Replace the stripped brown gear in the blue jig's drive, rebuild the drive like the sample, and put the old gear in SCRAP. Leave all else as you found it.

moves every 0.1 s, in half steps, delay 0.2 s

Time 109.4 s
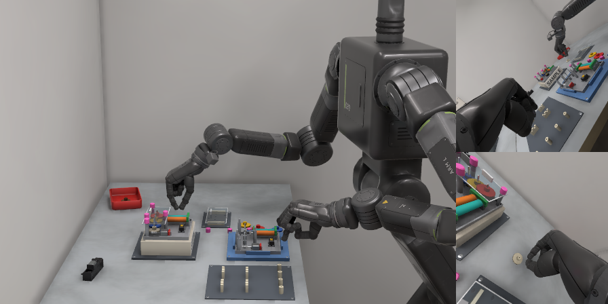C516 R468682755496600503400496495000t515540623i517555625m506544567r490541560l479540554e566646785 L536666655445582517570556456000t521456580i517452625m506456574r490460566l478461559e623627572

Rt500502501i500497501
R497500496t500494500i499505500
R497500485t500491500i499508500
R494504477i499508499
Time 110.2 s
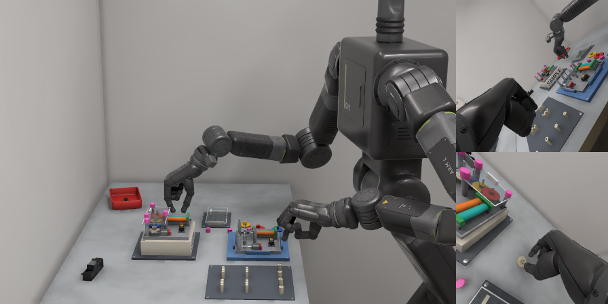C516 R468683752497600503400497495005t515532625i516561625m506543574r490540566l478539560e564647783 L536666655445582517570556456000t521456580i517452625m506456574r490460566l478461559e623627572

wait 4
R498502499
hold
hold
hold
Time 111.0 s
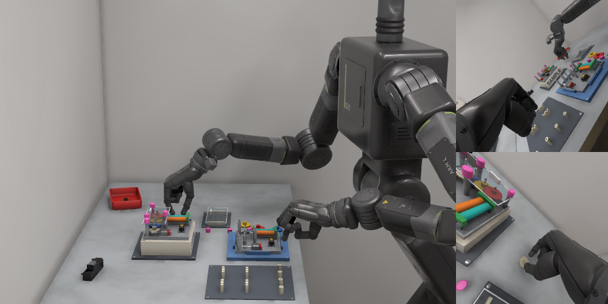C516 R467684751496600503400496495006t515532625i516562625m506543574r490540566l478539560e565647782 L536666655445582517570556456000t521456580i517452625m506456574r490460566l478461559e623627572

R498510499
R498518499
R500522500
R498514499t500504500i500499501
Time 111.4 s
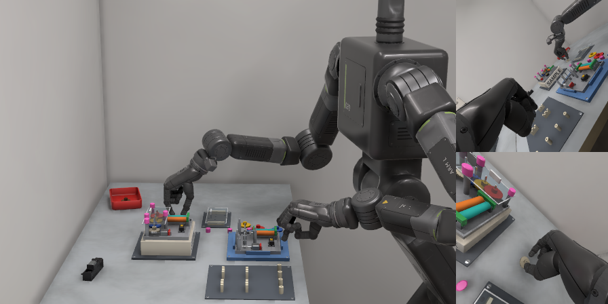C516 R467686751496600503400497495006t515532625i516562625m506543574r490540566l478539560e565647782 L536666655445582517570556456000t521456580i517452625m506456574r490460566l478461559e623627572

R498508499t500506500i500497501
R498504499t500506500i500495500
Rt500506500i501493500
Rt500506499i501493499
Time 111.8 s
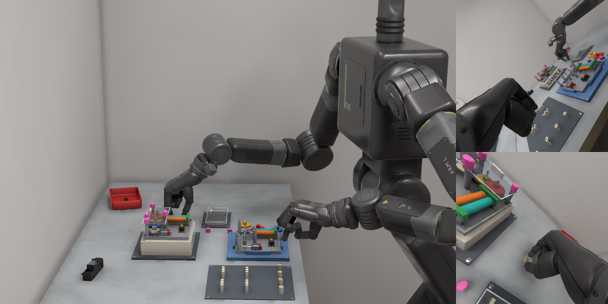C516 R467688751496600503400496495002t515535625i515561626m506543574r490540566l478539560e565648781 L536666655445582517570556456000t521456580i517452625m506456574r490460566l478461559e623627572

Rt500506499i500498499
Rt501505498i501493498r500500499
Rt501509497i502489497m500500497r500500497l501500497
hold
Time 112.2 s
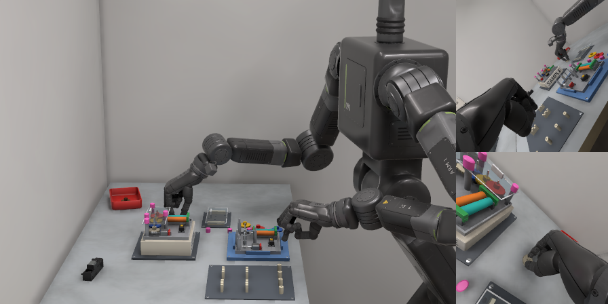C516 R467688751496600503400496495000t514537625i516559626m506543574r490540566l478539560e565648781 L536666655445582517570556456000t521456580i517452625m506456574r490460566l478461559e622627572

R499502502m500500497r500500497
R500498500m500500497r500500497l500500498
R500488500
R499478502m500500497r500500497l500500498
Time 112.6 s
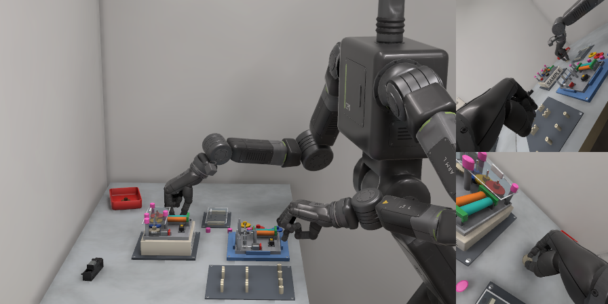C516 R467688751496600503400496495000t515537625i516558627m506543571r491540563l479539557e565648781 L536666655445582517570556456000t521456580i517452625m506456574r490460566l478461559e622627572

R497470501
R498470499i501490496m500500497r500501497l500501498
R498480499
hold
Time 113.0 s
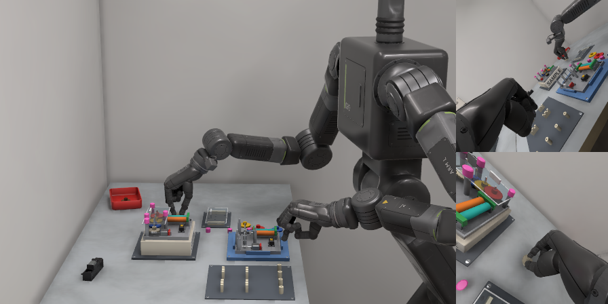C516 R467684751496600503400496495000t515537625i516558627m506543568r491540560l479539555e565647782 L536666655445582517570556456000t521456580i517452625m506456574r490460566l478461559e623627572

Rm500501498r499501499l500501498
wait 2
R501478498500498500500
R504452493500496500500
R512422481500492500500
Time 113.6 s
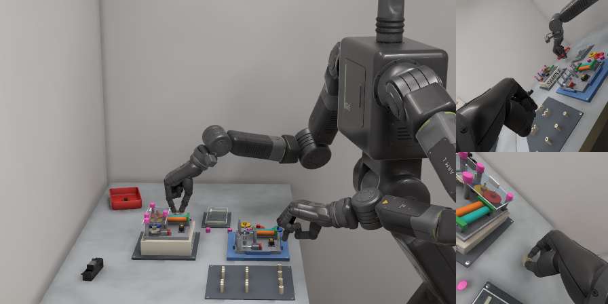C516 R467682751496600503400496495000t515536625i516558626m506545565r490542558l478541552e564647782 L536666655445582517570556456000t521456580i517452625m506456574r490460566l478461559e623627572

R525408466501490498500
R542406445501488498500
R557420431501488498500
R565436419500490500500
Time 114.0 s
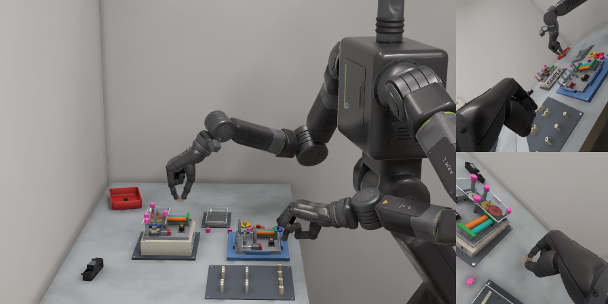C516 R470669748496600503401496491000t515536625i516558626m506545565r490542558l478541552e562645785 L536666655445582517570556456000t521456580i517452625m506456574r490460566l478461559e623627572

R570452410500490500500
R575470406501488498500
R577480405501488498500
R575494406501490498500
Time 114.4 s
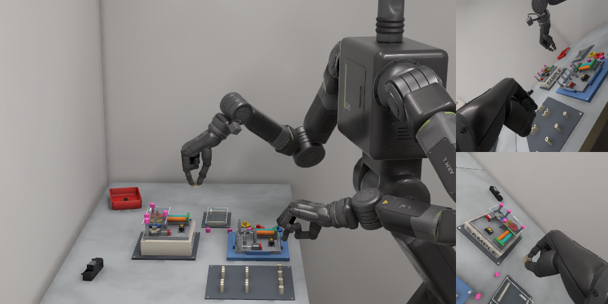C516 R483655733495600503401496483000t515536625i516558626m506545565r490542558l478541552e559646781 L536666655445582517570556456000t521456580i517452625m506456574r490460566l478461559e623627572

R575506406500490500500
R575524406500488500500
R572538411501488498500
R564558421499488497500
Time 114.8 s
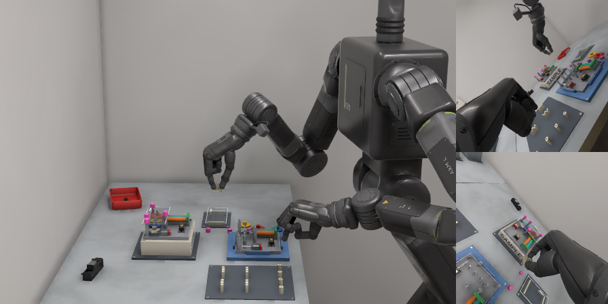C516 R498653714495600504403496476000t515536625i516558626m506545565r490542558l478541552e560651771 L536666655445582517570556456000t521456580i517452625m506456574r490460566l478461559e623627572

R552572435498490499500
R533574459500490500500
R515562481500492500500e526500516
R503540495
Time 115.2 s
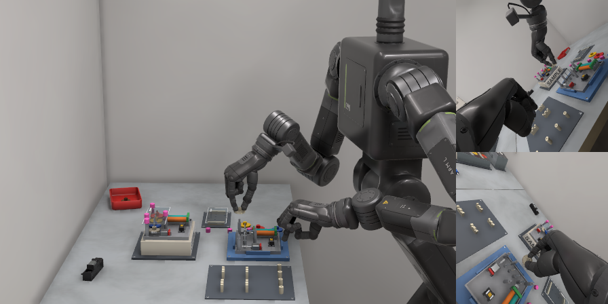C516 R511664698495600504405496469000t515536625i516558626m506545565r490542558l478541552e568655765 L536666655445582517570556456000t521456580i517452625m506456574r490460566l478461559e623627572

R500522500
hold
hold
hold
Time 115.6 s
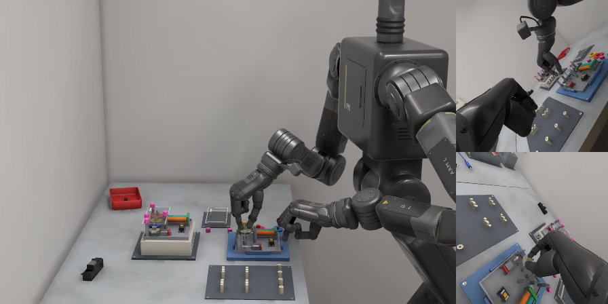C516 R513673695495600504406496465000t515536625i516558626m506545565r490542558l478541552e572655767 L536666655445582517570556456000t521456580i517452625m506456574r490460566l478461559e622627571

hold
hold
R496500503
hold
R496498503
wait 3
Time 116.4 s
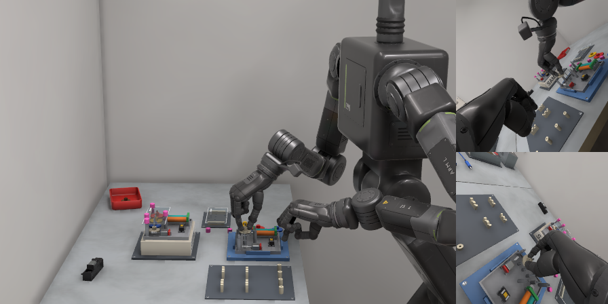C516 R513673695495600503406496465000t515536625i516558626m506545565r490542558l478541552e572655767 L536666655445582517570556456000t521456580i517452625m506456574r490460566l478461559e622627571

R499502502
hold
R497504501
R497504501
R497506501
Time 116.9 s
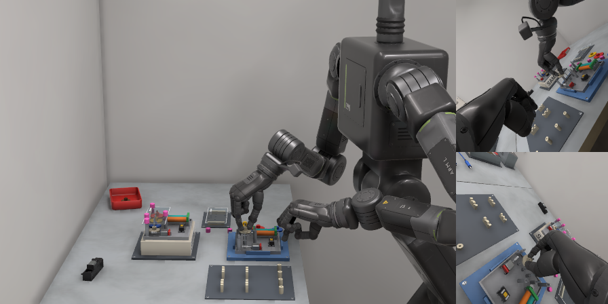C516 R513673695495600503406496465000t515536625i516558626m506545565r490542558l478541552e572655767 L536666655445582517570556456000t521456580i517452625m506456574r490460566l478461559e622627571

R497506501
R497506501
R499508502
R499512502
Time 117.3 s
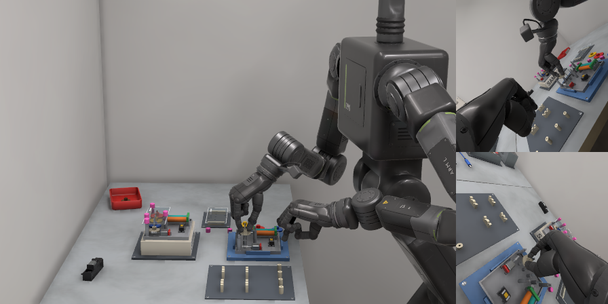C516 R513675695495600503406496465000t515536625i516558626m506545565r490542558l478541552e572655767 L536666655445582517570556456000t521456580i517452625m506456574r490460566l478461559e622627571

R497512501
R497512501
R499512502
R499512502
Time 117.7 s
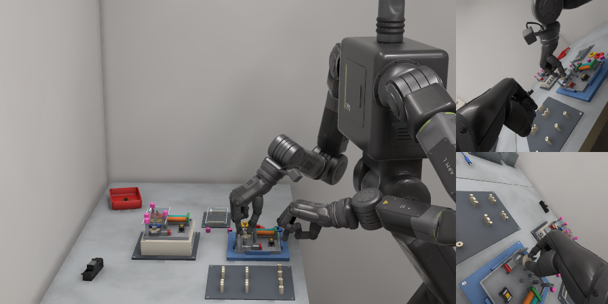C516 R513677695495600503406496465000t515536625i516558626m506545565r490542558l478541552e573655768 L536666655445582517570556456000t521456580i517452625m506456574r490460566l478461559e622627571

R499512502
R497512501
R497514501
R497512501
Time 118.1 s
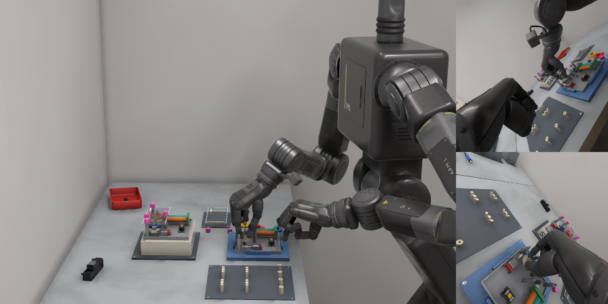C516 R513679695495600503406496465000t515536625i516558626m506545565r490542558l478541552e574655769 L536666655445582517570556456000t521456580i517452625m506456574r490460566l478461559e622627571

R499512502r500501500
R497508501t501507498i501493498m500499501r500500501l501500501
R497506501t500501499i500499499m500501504r500500502l501499504
Rt500496499i500503499m500499505r500498506l501498506
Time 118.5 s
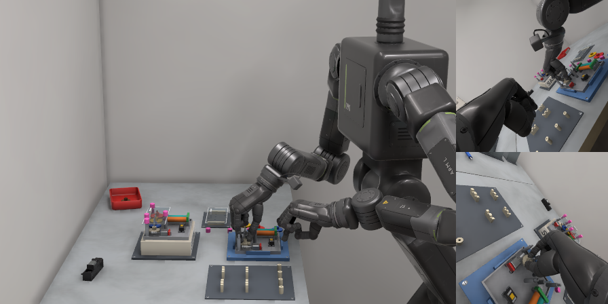C516 R513682695495600503406496465000t515536625i516558626m506545565r490542558l478541552e575655769 L536666655445582517570556456000t521456580i517452625m506456574r490460566l478461559e622627571

Rt500495499i500504499r500499504
Ri499505500m500500502l500499504
Ri499503500m500500502r500500502
Rm500500502r500500502
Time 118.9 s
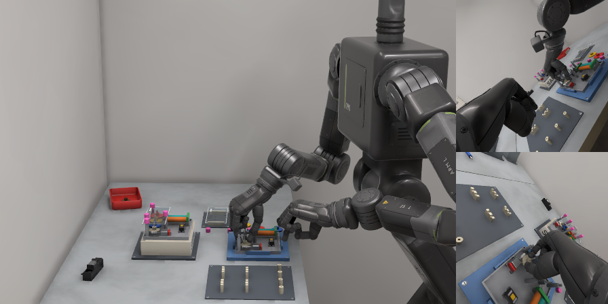C516 R513682695495600503406496465004t515533624i516560625m506544570r490541563l479539558e575655769 L536666655445582517570556456000t521456580i517452625m506456574r490460566l478461559e622627571

R500498500m500500502r500500502
R500492500m500500502r500500502
R497484501m500500502
R497478501
R497470501i500499500
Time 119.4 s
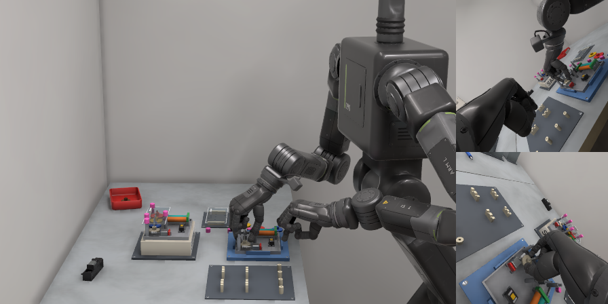C516 R513682695495600503406496465007t515531624i515562625m506544572r490540565l479539559e575655769 L536666655445582517570556456000t521456580i517452625m506456574r490460566l478461559e622627571

R499460502m500500501
R499460502
R500470504
R500484504
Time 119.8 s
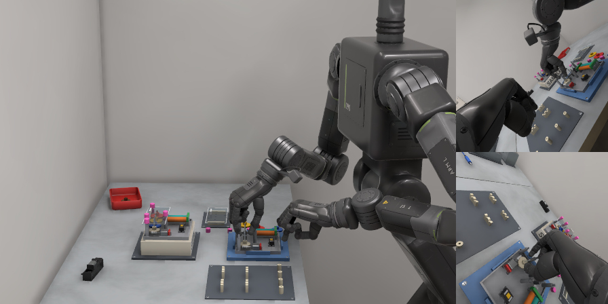C516 R513676695495600503406496465007t515531624i515562625m506544574r490540566l479539559e574655768 L536666655445582517570556456000t521456580i517452625m506456574r490460566l478461559e622627571

R498494504
hold
R497498501
hold
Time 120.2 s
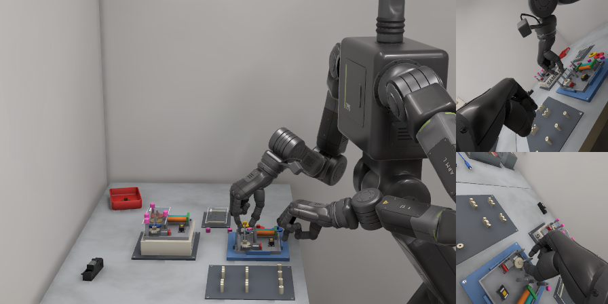C516 R514672695495600503406496465006t515531624i515562625m506544574r490540566l479539559e572655767 L536666655445582517570556456000t521456580i517452625m506456574r490460566l478461559e622627571

hold
Rt500497501i499506501
Rt500484503i499519503
Rt500469502i499534501
Rt500464498i499536497
Rt500471496i501525495
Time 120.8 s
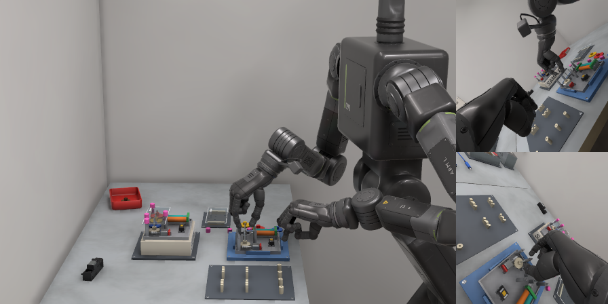C516 R514672696495600503406496465014t515527625i515568627m506544574r490540566l479539559e572655767 L536666655445582517570556456000t521456580i517452625m506456574r490460566l478461559e622627571

Ri501512497
hold
hold
Rt500502501
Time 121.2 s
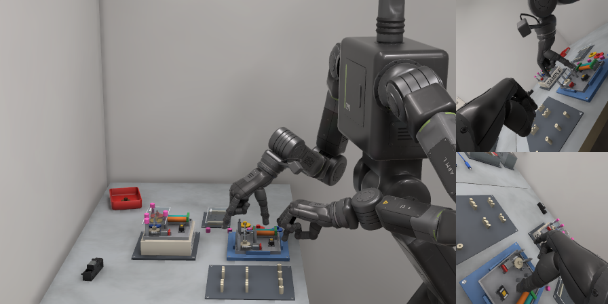C516 R514672695495600503406496465069t515490623i515605624m506544574r490540566l479539559e572655767 L536666655445582517570556456000t521456580i517452625m506456574r490460566l478461559e622627571

R498494504500504500500t500511502i500494502
R500490509500506500500t500515501i500489502
R500486521502508501500i500488501
R502488530502510501500i500489498e503496515
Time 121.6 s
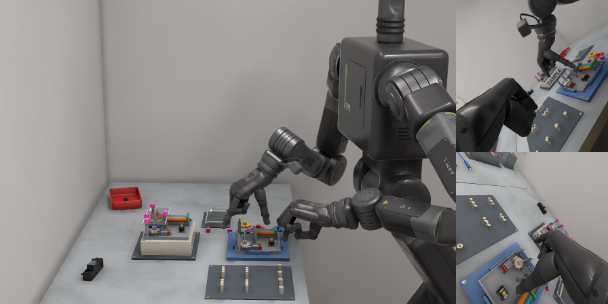C516 R514672696495600504406496466069t515490624i515604624m506544574r490540566l479539559e572655767 L536666655445582517570556456000t521456580i517452625m506456574r490460566l478461559e622627571

R504490540500512500500i500490492e509492525
R505492550500514500500t500500497i500488484
R507496556502514501500t501504494i501489485
R509502559502512501500t501510486i501490490
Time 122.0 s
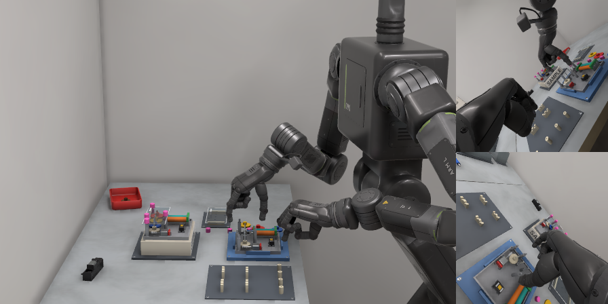C516 R514669701494600504404496472047t515504625i515588623m506544574r490540566l479539559e573655769 L536666655445582517570556456000t521456580i517452625m506456574r490460566l478461559e622627571

R512506558502512501500t501511484i502490497
R513508557500512500500t500510487i501491499
R517512554502514501500t500510494i501489500
R519516553502514501500t501510498i501495500
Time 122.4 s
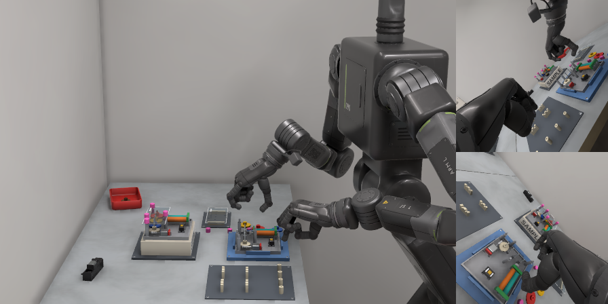C516 R517669712494600505402495481030t516514612i516573608m506544574r490540566l479539559e580652778 L536666655445582517570556456000t521456580i517452625m506456574r490460566l478461559e622627571

R521520550502512501500t501511500i500495500
R522522548502512501500t501508500i500497500
R527528544500512500500t500506500e545468539
R530530538500514500500t500497499i501497499m500500499r500500499e545468535
